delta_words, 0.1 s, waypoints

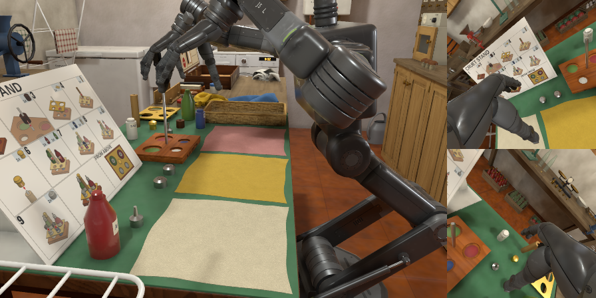R -187 187 1129, 1 100 -1, -100 0 -6, 96, tips 15 -11 123, 24 105 125, 6 106 125, -10 40 67, -21 39 60. L -70 149 769, 0 100 0, 100 0 3, 96, tips 15 12 123, 21 -106 124, 4 -106 125, -13 -107 122, -28 -104 102. Base. Camera 385, 0 36 93, 100 0 0

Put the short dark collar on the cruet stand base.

R right 1 down 3 away 4 tipnear 1 ccw 3 tipright 1t500502501i500498501m500500500r500500500l500500501 L right 0 tipaway 0
